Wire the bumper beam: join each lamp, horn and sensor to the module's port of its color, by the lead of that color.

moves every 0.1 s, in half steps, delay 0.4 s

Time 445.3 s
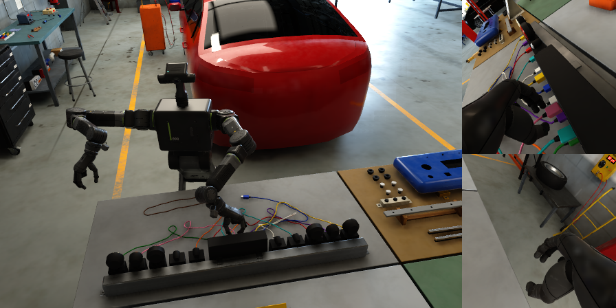C534 R330744569509599489430498429044t515517624i523576625m507576626r490541566l479539560e295704655 L494775516501599486401499485024t514473624i524434626m506434625r490459563l478461557e506706584

hold
L500498503t501495500i500506500m500505500
L500496500
Lt500495500i500507500m500505500
L501498498t500496500i500507500m500505500
Lt500496500i500507500m500505500
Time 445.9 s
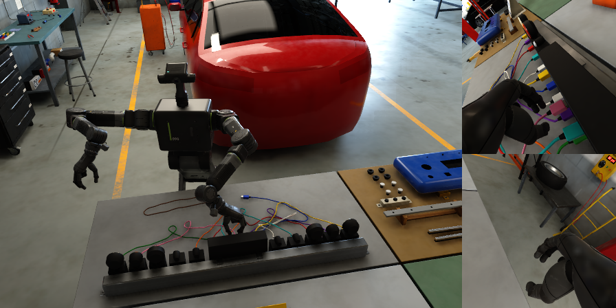C534 R330744569509599489430499429044t515517624i523576625m507576626r490541566l479539560e295704655 L493775518502599486401500484024t514473624i524434626m506434625r490459566l479461559e507706585

L503498500t500496500i500507499m500505500
L503498497t500496500i500506499m500505500
L504498493t500496500i500501499m500505500
L503498487t500495500m500505500
L504496483t501494500m500506500
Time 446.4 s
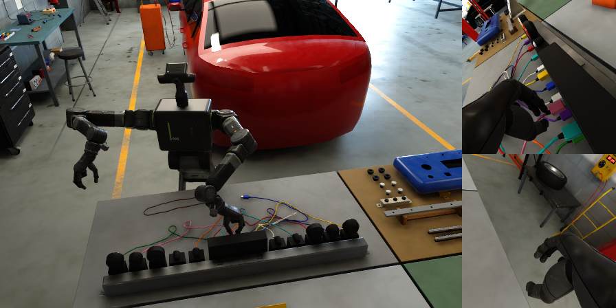C534 R330744569509599489430499429044t515517624i523576625m507576626r490541566l479539560e295704655 L493775517502599487401500484008t515466624i524444626m506442625r490459566l479461559e507706585

L504494480t502493500m500506500
L504494477t502492499m500505499
L502496478t504481494i498508498m499509495r500500499l500500499
L503496481t506467485i497516494m497516490r500500497l500500497
L501496486t508457476i495521490m496521485
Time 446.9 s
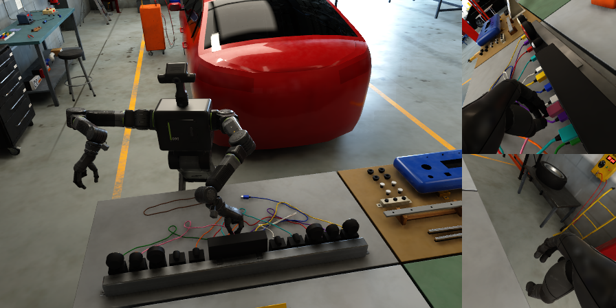C534 R330744569509599489430498429044t515517624i523576625m507576626r490541566l479539560e295704655 L494775516502599487401500484001t513464625i524446625m507448626r490459566l479461559e505707584

L502500488i495521490m496521486r500500497
L501500493r500500497l501499498
L500500500m496522486l501499498
L500500500r500500497l501499498
Ll500500498
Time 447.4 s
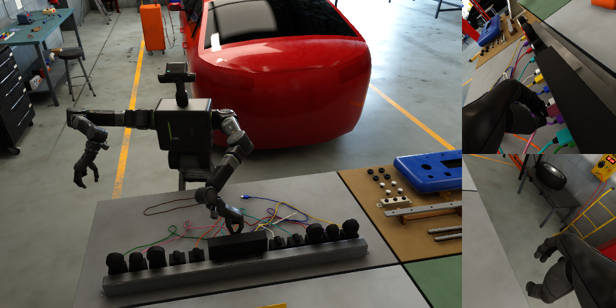C534 R330744570509599489430498429044t515517624i523576625m507576626r490541566l479539560e295704655 L494774515502599488401500484000t512461625i525446626m508449627r490459563l479460557e503708583

L498500499r500499497l500500498
Ll500500498
Lr500499498l500499498
Lt507463480i495517492m497518488l500500499
Lt505485493i498501498m499501496r500500502l500500502
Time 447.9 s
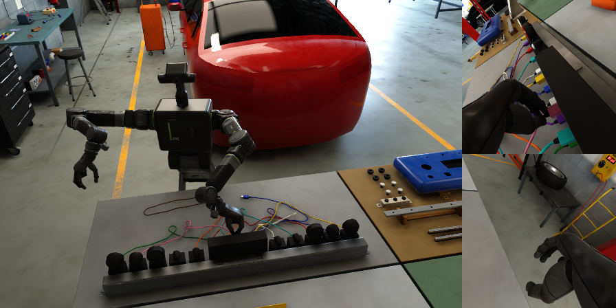C534 R330744569509599489430498429044t515517624i523576625m507576626r490541566l479539560e295704655 L494774515502599487401500484000t512460625i525447626m507449627r490459558l479459553e505707584

L500500497t503512499i499482501m499482499r500501504l500501503
Lt503522500i500479500m499476499r500501508l501502506
Lt503526500i500478500m499474500l500501505
Lt501517500i499489499m500487500
Lt500505500i499496500m500497500r500500502l500500502
Li499501500
Li500501500
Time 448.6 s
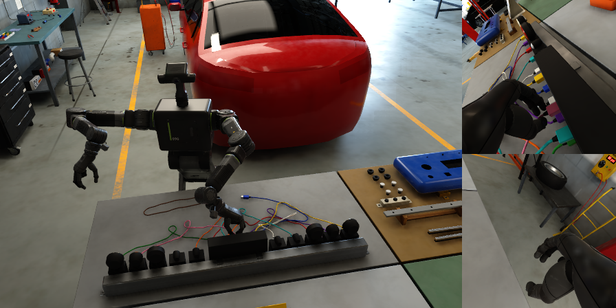C534 R330744569509599489430499429044t515517624i523576625m507576626r490541566l479539560e295704655 L493775515502599486401500484019t515468624i524433626m506435625r490460561l479460555e504707584

hold
L502498501
hold
hold
L502496501
L502486507
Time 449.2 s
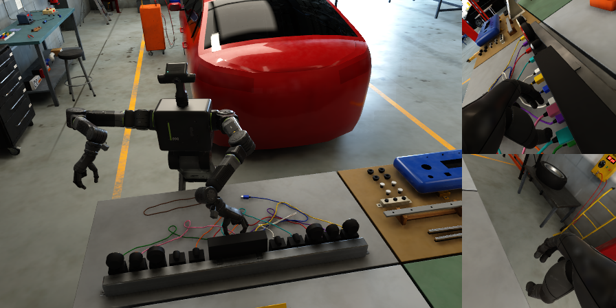C534 R330744569509599489430499429044t515517624i523576625m507576626r490541566l479539560e295704655 L494775515502599486401500484044t515483625i524424625m506424625r490460566l479461559e505707584

L500470516
L495456535500496500500
L487448559500488500500
L479458581500476500500
L468478595500462500500
L463496602500450500500e499474507
L460506605502442501500e496480505
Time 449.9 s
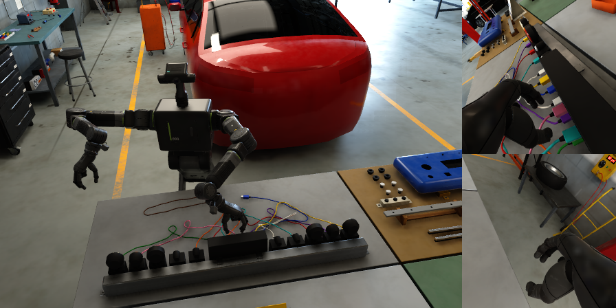C534 R330744569509599490430499429044t515517624i523576625m507576626r490541566l479539560e295704655 L493769518502599486401500483044t515483625i524424625m506424625r490460566l479461559e507703585

L458510608502438501500
L458514611502438501500
L460512607502440501500
L460512607502440501500
L459512606502440501500
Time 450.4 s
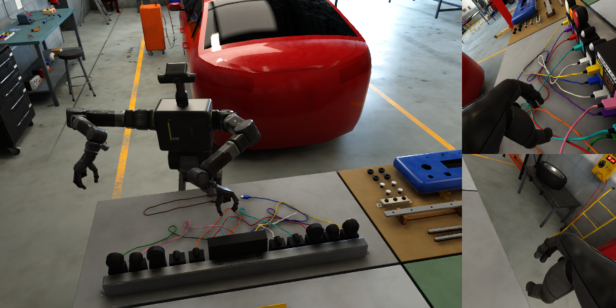C534 R330744569509599489430499429044t515517624i523576625m507576626r490541566l479539560e295704655 L485765541506599487413499451044t515483625i524424625m506424625r490460566l479461559e511696588

L458514608503440500500
L459520609502438501500
L460528607502438501500
L461534603502440501500
L461542600502442501500
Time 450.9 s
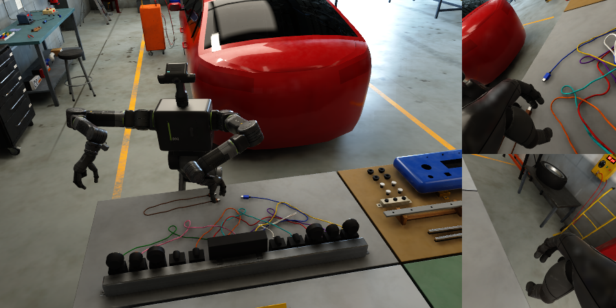C534 R330744569509599489430499429044t515517624i523576625m507576626r490541566l479539560e295704655 L474768569512599491451498413044t515483625i524424625m506424625r490460566l479461559e515698589

L467538584502452501500
L477530562502464501500
L486518535500478503500
L494508516
hold
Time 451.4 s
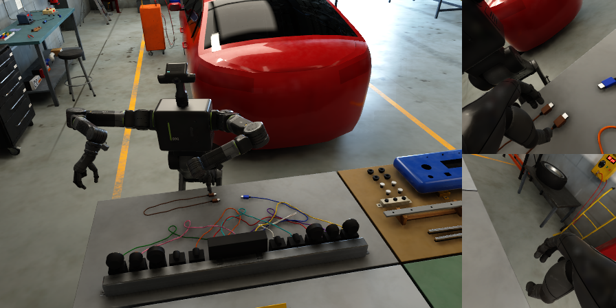C534 R330744569509599489430499429044t515517624i523576625m507576626r490541566l479539560e295704655 L463777599515599499506499400044t515483625i524424625m506424625r490460566l479461559e522702591

hold
hold
hold
hold
L502500501
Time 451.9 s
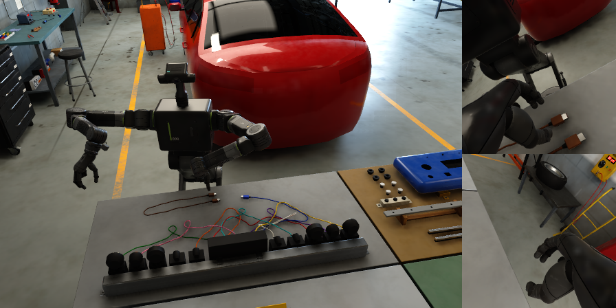C534 R330744569509599489430498429044t515517624i523576625m507576626r490541566l479539560e295704655 L460780605514599502519499402044t515483625i524424625m506424625r490460566l479461559e524704592

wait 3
L509526502500502500500t500495500i500505500m500505500
L516554503500504500500
L517564504500504500500t500495500i500505500m500505500
L513556503500504500500t500495500i500505500m500505500
L507540501t500495500i500505500m500505500e492514494
L504522501t499495500i500505500m500505500
Lt499495500i500505500m500505500
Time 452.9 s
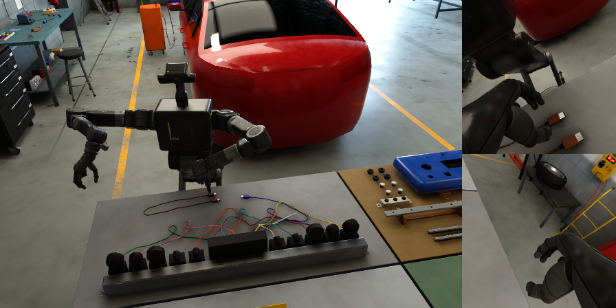C534 R330744569509599489430498429044t515517624i523576625m507576626r490541566l479539560e295704655 L461786605514599502517499402038t515480625i524427625m506427625r490460566l479461559e524707591

Lt500495500i500505500m500505500
L502500501t500495500i500505500m500505500
L502502501t500495500i500506500m500505500
L502506501t500495500i500506500m500505500
L503510500t500498499i500501499m501500500
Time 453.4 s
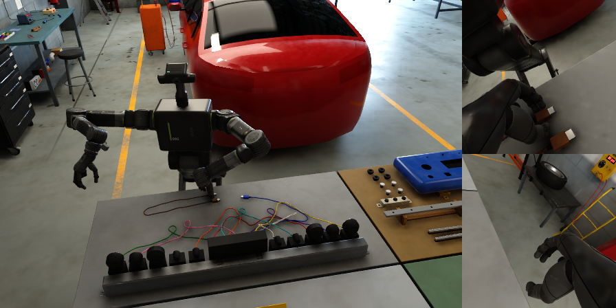C534 R330744569509599489430499429044t515517624i523576625m507576626r490541566l479539560e295704655 L463795605514599501516499401024t515473625i524434626m506434625r490460566l479461559e522711590

L501508498t500493498i499502499m500501500r500500499
L503504497t501488496i499503498m500502499r500500497l500500498
Lt501486496i499505498m499504499l501500497
Lr500500497
Lt501488497i499506498r500500497l501499497
